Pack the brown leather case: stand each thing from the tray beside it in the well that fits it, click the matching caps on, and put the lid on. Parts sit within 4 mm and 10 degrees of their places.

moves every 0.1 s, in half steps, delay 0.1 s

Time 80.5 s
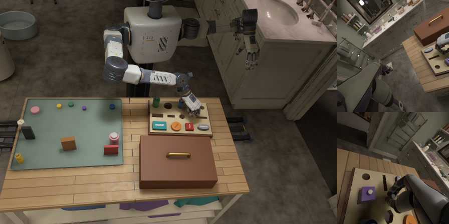C551 R574773468503600496586496449005t515536624i525554625m506558625r490543556l478542551e472705463 L633715519500600500467500594096t515512623i521394624m504394625r487393622l472396602e649716604

R500500500t500501500i500499500m500499500
Rt500498500i500502500m500502500
R500498500t500496500i500504500m500504500
R500486500t500494500i501512500m500507500r500499502l500499501
R498468499t500493500i499511500m500506500r500497503l501497503
R490448497500502500500t500497500i499507500m500503500r500498506l500499504
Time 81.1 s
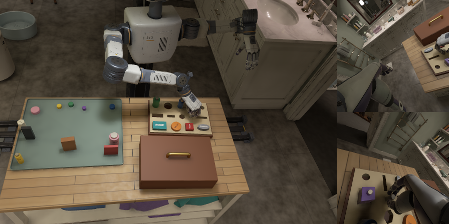C551 R574772468503600496586496449014t515531624i525558626m507562625r490543556l478542551e472704463 L633715519500600500467500594096t515512623i521394624m504394625r487393622l472396602e649716604

R478436495500506500500t500496500i499505500m500503500r500499504l500499503
R449450490500516500500t500491500i499509500m500509500r500500503l500501504
R420470486500524500500r500500502l501499504
R395486481502530501500r500500502l501499504
R388492477502532501500r500500502
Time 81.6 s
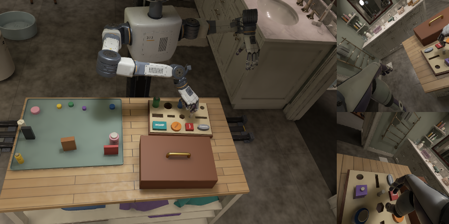C551 R564760466503600496581496441036t515521624i524573626m507572626r490540562l478540557e463697464 L634715519500600500467500594096t515512623i521394624m504394625r487393622l472396602e649716604

R384496477502534501500r500500502e406490513
R384500477501534503500r500500502e404494517
R383498479501534503500r500500502e403496523
R384498477502534501500e405502529
R384498477502534501500
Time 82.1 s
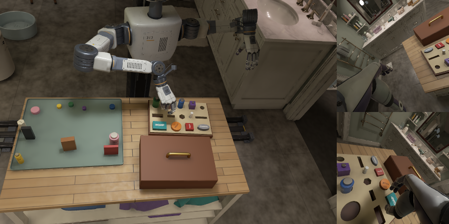C551 R535759461501600496560496420041t515519624i523575626m507575626r490540565l479539559e438696468 L633715519500600500467500594096t515512623i521394624m504394625r487393622l472396602e649716605

R384498477501534503500
R386498478501532503500
R384498477499532502500
R384498477500534500500
R384498477502534501500e415526562
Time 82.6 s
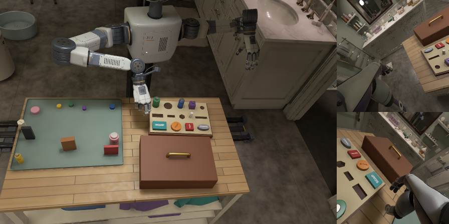C551 R505759456500600497535497406041t515519624i523575626m507575626r490540566l479539559e413700478 L633715519500600500467500594096t515512623i521394624m504394625r487393622l472396602e649716605

R383498479502534501500e419528569
R383498479502534501500e426534572
R386496478502534501500e433540571
R384498477501534503500e439542572
R386498478499532502500
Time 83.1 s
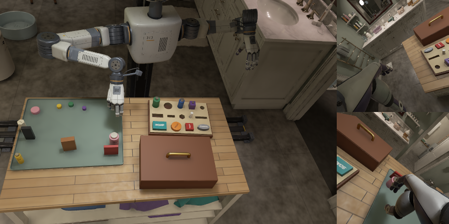C551 R476758450500600498505498400041t515519624i523575626m507575626r490540566l479539559e393708496 L633715519500600500467500594096t515512623i521394624m504394625r487393622l472396602e649716605

R384498477500534500500
R384496477500534500500
R382498477502534501500
R384498477502534501500
R384498477502534501500
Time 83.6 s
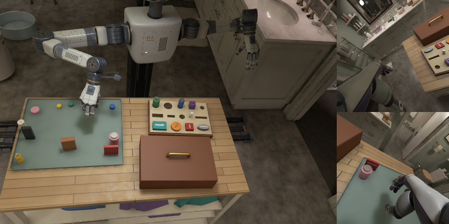C551 R446757445500600499476499403041t515519624i523575626m507575626r490540566l479539559e382719514 L633715519500600500467500594096t515512623i521394624m504394625r487393622l472396602e649716605

R383496479499534502500e489532544
R383498479499534502500
R384498477500534500500
R384498477500534500500
R384496477500534500500
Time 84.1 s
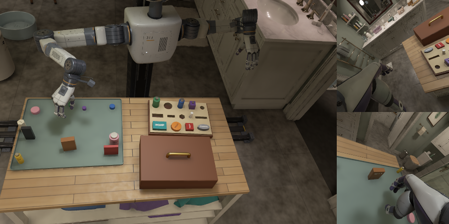C551 R417757440500600500449500414041t515519624i523575626m507575626r490540566l479539559e378726525 L633715519500600500467500594096t515512623i521394624m504394625r487393622l472396602e649716605

R386498478499534502500e500512509
R386502478499532502500
R386508477500532500500
R392524479500532500500
R406536482499528502500
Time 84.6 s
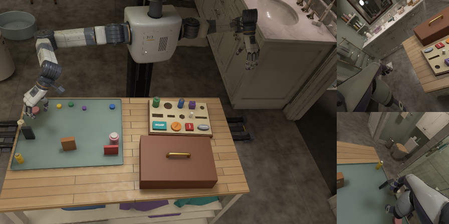C551 R387757434500600500426500433041t515519624i523575626m507575626r490540566l479539559e378728528 L633715519500600500467500594096t515512623i521394624m504394625r487393622l472396602e649715605

R424540486499522502500
R441536488499518502500e501500494
R462526492500512500500e502502492
R476516495500508500500
R491506496
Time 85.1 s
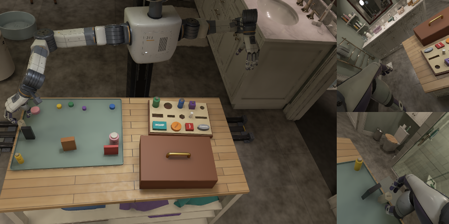C551 R369766431500600500415501448041t515519624i523575626m507575626r490540566l479539559e378727526 L633715519500600500467500594096t515512623i521394624m504394625r487393622l472396602e649716605

hold
R500500500
hold
R500500500
R500504500
R500514500499498502500
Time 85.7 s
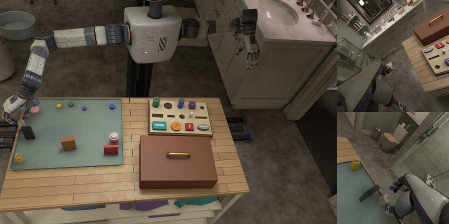C551 R367766431500600500414500449041t515519624i523575626m507575626r490540566l479539559e378727526 L633715519500600500467500594096t515512623i521394624m504394625r487393622l472396602e649716605

R500524500
R500532500
R498528499t500512500i500487500m500488500
R498522499m500487500
R500512500t500512500i500488500m500488500
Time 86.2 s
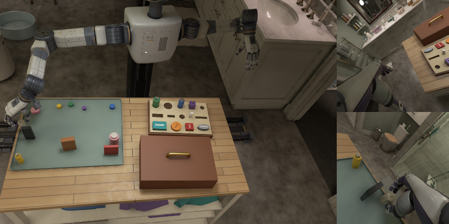C551 R367772430500600500415500448031t515524624i524569626m507569626r490540566l479539559e378727527 L633715519500600500467500594096t515512623i521394624m504394625r487393622l472396602e649716605

Rt500500499i500497499m500498499
Rt501506498i500496498m499497498r500500499
R500504500t501513496i499494498m499495497r500500497l500500498
Rt502518495i499492498m499493497l501500497
Rr500500497
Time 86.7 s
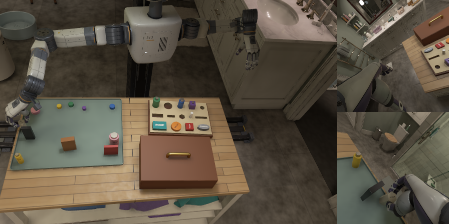C551 R367773430500600500415499448024t515526624i524565626m506565625r490540564l479539558e378727527 L633715519500600500467500594096t515512623i521394624m504394625r487393622l472396602e649716605

R502494501t502516496r500500497l501501497
R504480502t501513497m500494498
R516460504500496500500t501510498i499493498m500495498r500500497l500500498
R539442506500490500500r500500497l500500498
R568436512500484500500l500500498e500504500
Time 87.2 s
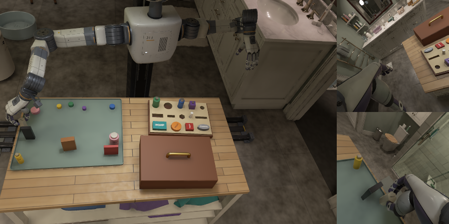C551 R369768431500600500415500447023t515526624i524564626m506565625r490540560l479539555e378727527 L633715519500600500467500594096t515512623i521394624m504394625r487393622l472396602e649716605

R590446516500480500500r500501498l500501498e501506498
R602462520500476500500t502513497r500501498l500501498e501504498
R610478522501474498500t502515496i498493498m500494498e501502498
R614492523503472499500t502516496i498492498m500493498r500501499l500501499e501496494
R616496523501472498500l500501499e504496488
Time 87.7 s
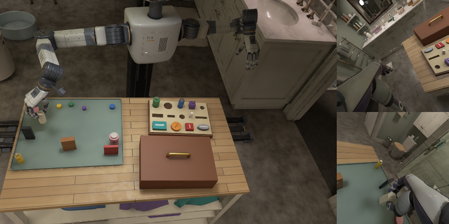C551 R393758435499600499427499431023t515526624i524564626m506565625r490541557l478541552e378728528 L633715519500600500467500594096t515512623i521394624m504394625r487393622l472396602e649716604

R615498520501472498500r499501499
R614496519501474498500i499491497r499501499
R616500523503472499500
R616496523500472500500t502514496i499492497m500494497r500502499
R614496522500472500500t502516496i498491497m500493497
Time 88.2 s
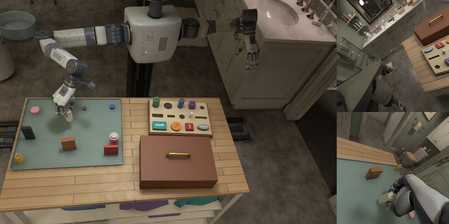C551 R423757441499600500446500416023t515527624i524564625m506565625r490542556l478542551e379725522 L633715519500600500467500594096t515512623i521394624m504394625r487393622l472396602e649716605

R613496521501474498500r500501500
R613498521501474498500
R613496521501474498500
R614496522501472498500
R614496522501472498500e543452432
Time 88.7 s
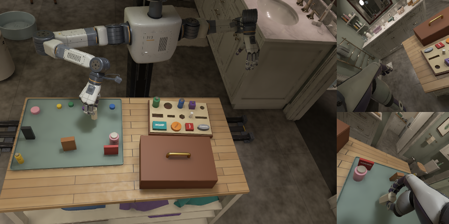C551 R451756446499600500467500406023t515527624i523564625m506564625r490543556l478542551e384716509 L633715519500600500467500594096t515512623i521394624m504394625r487393622l472396602e649716605

R614498522500472500500
R611494520500474500500t502514496i499492498m500494498
R614496522501472498500t502513497i499493498m500495498
R614496522501472498500t502514496i499492498m500494498
R612498523501474498500t502516496i499491498e581456436
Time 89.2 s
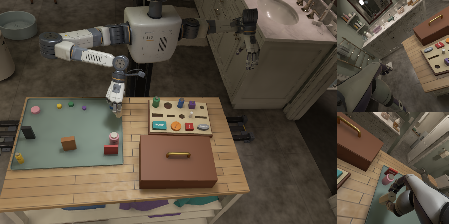C551 R481755451500600500491500400023t515527624i523564625m506565625r490543556l478542551e398704490 L633715519500600500467500594096t515512623i521394624m504394625r487393622l472396602e649716604

R612496523500474500500t501513497i499492498
R613496521500474500500t501512497i499493498m500495498
R614496522501472498500t501511497
R614498522501472498500
R613496521498472499500t501512497e598478464
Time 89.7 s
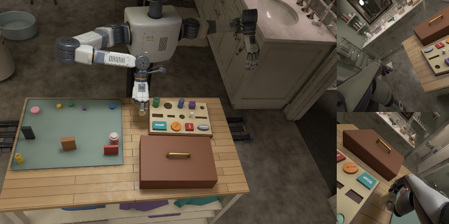C551 R510755457500600500514500401023t515526624i524564626m506565625r490543556l478542551e421695475 L633715519500600500467500594096t515512623i521394624m504394625r487393622l472396602e649716605

R613500521500474500500t501514497i499493498e600480470
R614500522501474498500t502515496i499492498m500494498e599486476
R614504522501472498500t502516496
R613510521499472497500m500493498
R608516521498474499500i498491497
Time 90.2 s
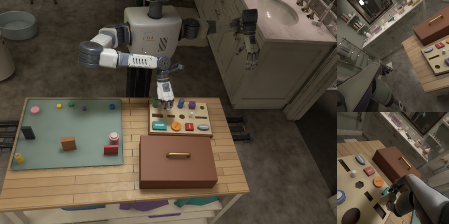C551 R539755462499600500537500407023t515527624i524564626m506565625r490543556l478542551e446691467 L633715519500600500467500594096t515512623i521394624m504394625r487393622l472396602e649716604

R604518521500476500500
R588522517501480498500
R565528513499484497500
R541530507499490497500
R521526504500494500500
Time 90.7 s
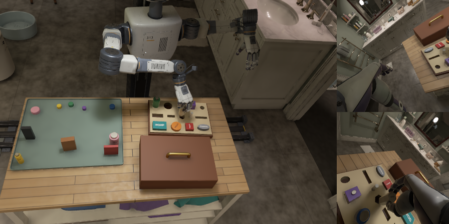C551 R561761467500600500553500415023t515527624i524564625m506565626r490543556l478542551e467695465 L634715519500600500467500594096t515512623i521394624m504394625r487393622l472396602e649716604

R509518500t502511497i499494498m500495498
hold
hold
hold
R496502498500504500500
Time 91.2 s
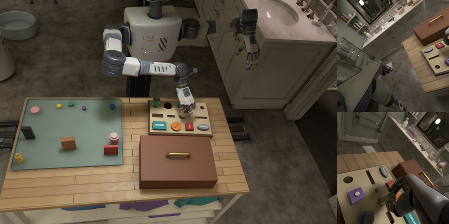C551 R563764467500600500555500416023t515526624i524564625m507565625r490543556l478542551e470697464 L633715519500600500467500594096t515512623i521394624m504394625r487393622l472396602e649716604

R496506496500508500500
R497510496500508500500
R498512499
R500516500
R500520500
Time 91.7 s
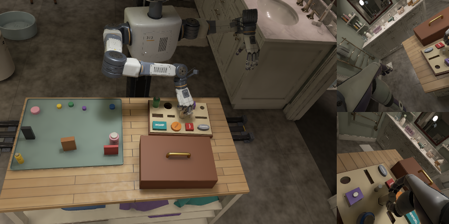C551 R562766466500600500551500414023t515526624i524564625m507565625r490543556l478542551e471698464 L633715519500600500467500594096t515512623i521394624m504394625r487393622l472396602e649716604

R500524500
R500522500
R500518500
R500510500
R500504500
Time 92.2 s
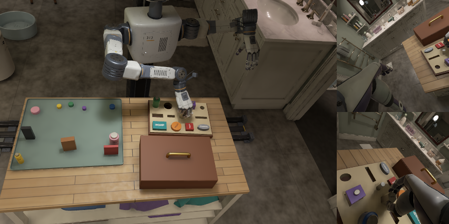C551 R562771466500600500551500414023t515526624i524564625m507565625r490543556l478542551e472701464 L633715519500600500467500594096t515512623i521394624m504394625r487393622l472396602e649716604

hold
hold
Rt500506499i500497499m500498499
R500498500t499500500i500500501m500499500
Rt500498500i500502500m500502500
R500496500t500496500i500504500m500504500
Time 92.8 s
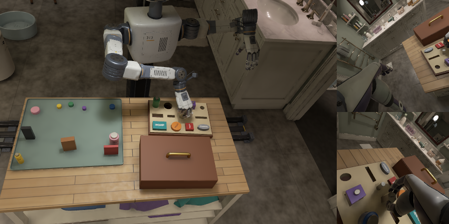C551 R562771466500600500551500414025t515525624i524565626m507565626r490543556l478542551e472701464 L633715519500600500467500594096t515512623i521394624m504394625r487393622l472396602e649716604

R500486500t500494500i500508500m500508500r500499502l500499501
R498470499i500507500m500507500r500500504l501497503
R490450497t500498500i500504500m500504500r500499505l501498505
R479440492t500502500i500500499m500500499r500499503e473460509
R454452481500502500500i500499500m500499500r500497504
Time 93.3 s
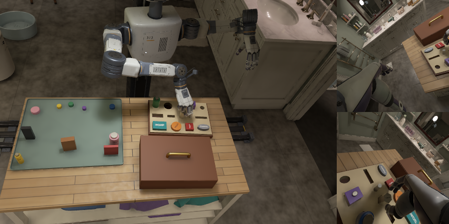C551 R561764466500600500551500414038t515520624i524573626m507573626r490542560l479539555e470698464 L634715519500600500467500594096t515512623i521394624m504394625r487393622l472396602e649716604

R428470470500504500500r500498503l500501503
R404488459500506500500r500499505
R395494454500506500500r500500502l500500503
R391498454502506501500r500500502
R395496456502506501500
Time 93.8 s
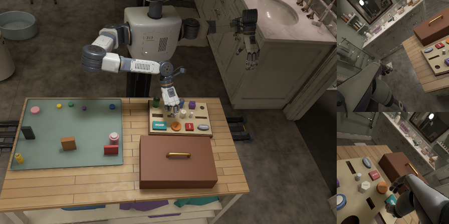C551 R540758457500600500547500412035t515522624i524572626m507572626r490540565l478540559e450694466 L633715519500600500467500594096t515512623i521394624m504394625r487393622l472396602e649716604

R395496456499506502500
R394496453499506502500e394512537
R393496455500506500500e395516544
R393496455500506500500e400522548
R393496455500506500500e409522553
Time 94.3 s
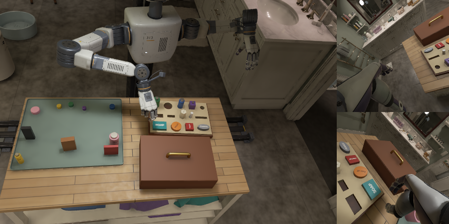C551 R513757446500600500543500410035t515522624i524572626m507572626r490540566l478539559e422698474 L633715519500600500467500594096t515512623i521394624m504394625r487393622l472396602e649716604

R393496455500506500500
R394496453500506500500
R393496455500506500500
R393496455500506500500
R393496455499506502500
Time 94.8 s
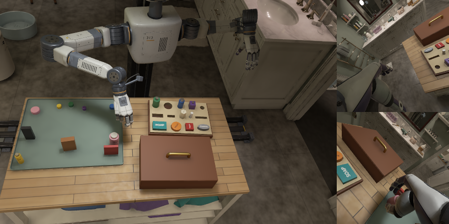C551 R486756434500600500538500408035t515522624i524572626m507572626r490540566l478539559e400705488 L633715519500600500467500594096t515512623i521394624m504394625r487393622l472396602e649716604

R393498455499506502500
R394500453500506500500
R394500453500506500500
R395500456500506500500
R393500455500508500500
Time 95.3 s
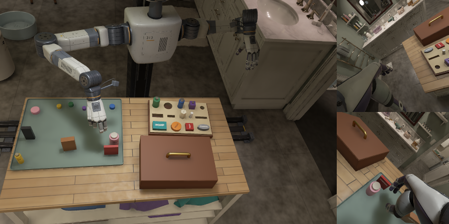C551 R458756423500600500533500406035t515522624i524572626m507572626r490540566l478539559e389713501 L633715519500600500467500594096t515512623i521394624m504394625r487393622l472396602e649716604

R393502455500508500500
R401512457
R410522461499504502500
R424526469499504502500
R441524475500504500500
